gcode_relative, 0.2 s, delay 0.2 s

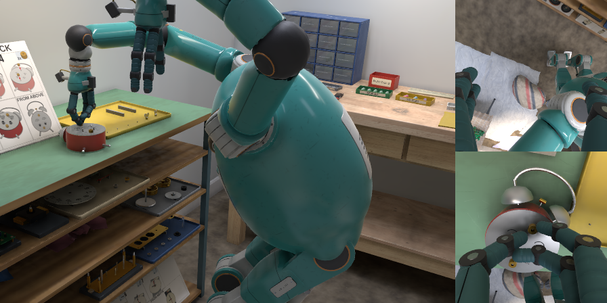R 559 -86 73, 0 0 -100, -25 -97 -1, 0, tips 0 -13 143, 12 15 146, -12 -14 124. L 248 362 328, 0 0 -100, 0 -100 0, 126, tips 0 75 145, 12 -74 147, -12 -74 147. Base. Camera 14 1334 559, 8 -93 -36, -99 -11 6

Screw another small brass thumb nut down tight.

T1 G91 G1 X0.0 Y-0.2 Z2.6
T1 M100 (thumb) 0.0 -0.6 1.1
